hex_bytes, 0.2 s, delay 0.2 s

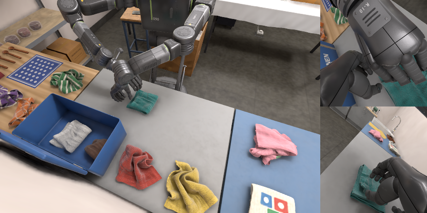R -138 651 566, 28 95 -14, 85 -31 -42, 30, tips 15 24 124, 21 69 125, 4 69 125, -12 69 122, -28 72 109. L -183 651 483, 27 95 -14, 85 -31 -42, 30, tips 15 -24 124, 21 -70 125, 4 -69 125, -12 -70 122, -27 -71 110. Base. Camera 1514, 0 84 54, 100 0 0

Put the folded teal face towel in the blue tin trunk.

800800800800800800AF08008008008008008008008008008008008008008008008038037FC800800800AE3800800800800800800800800800800800800800800800800800800
